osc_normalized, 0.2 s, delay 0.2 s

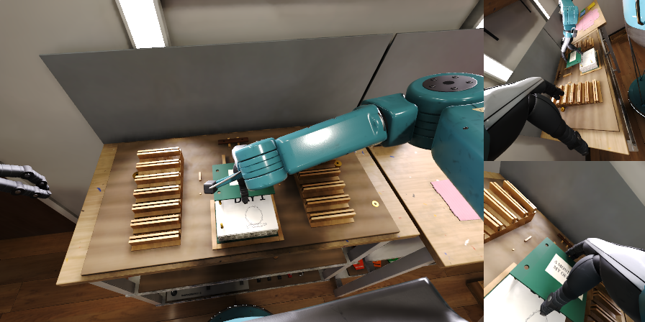R 436 -80 915, 0 0 -100, 100 -8 0, 96, tips 16 -12 123, 21 106 124, 4 105 125. L 361 330 1055, 0 0 -100, -49 87 0, 96, tips 15 12 123, 21 -106 124, 4 -106 125. Base. Head -12 52. Camera 132 -15 1383, 60 -13 -79, -20 -98 0

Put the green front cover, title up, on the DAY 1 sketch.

[-0.123, 0.009, -0.028, 0.000, 0.000, 0.000, -0.82, 0.000, 0.000, 0.000, 0.000, 0.000, 0.000, 0.000, 0.000, 0.000, 0.000, 0.000, 0.000, 0.000, 0.000, 0.000, -1.00, 0.000, 0.000, 0.000, 0.000, 0.000, 0.000, 0.000, 0.000, 0.000, 0.000, 0.000, 0.000, 0.000, 0.000]
